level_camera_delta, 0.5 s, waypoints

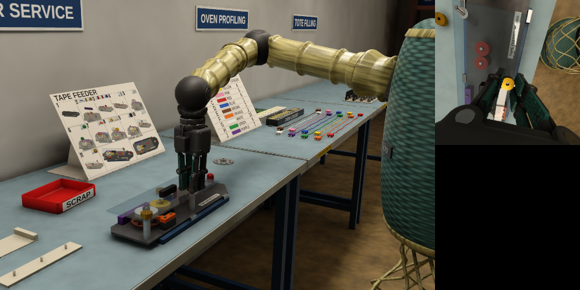R -58 392 1103, 0 100 0, 80 0 -60, 22. Base. Camera 488, 0 25 97, 100 -2 0

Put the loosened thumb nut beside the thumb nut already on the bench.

R501500500500383500492 B500500500
